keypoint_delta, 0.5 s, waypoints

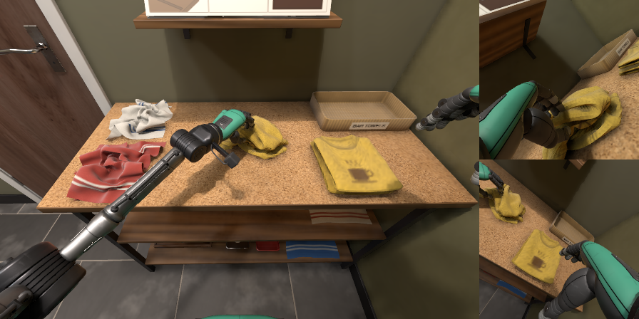R 328 214 221, 0 100 0, 0 0 100, 96, tips 15 -12 123, 21 106 124, 4 106 125, -13 107 122, -28 104 102. L 21 392 470, 37 79 49, -48 61 -63, 27, tips 15 -25 125, 21 -67 125, 4 -66 125, -12 -67 122, -28 -67 109. Base. Head 0 38. Camera 1256, 0 74 68, 100 0 0

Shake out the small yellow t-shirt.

R500500500 L502504504508488511491510488t500490500i500510500m500510500r500510500l500510500 B500500500
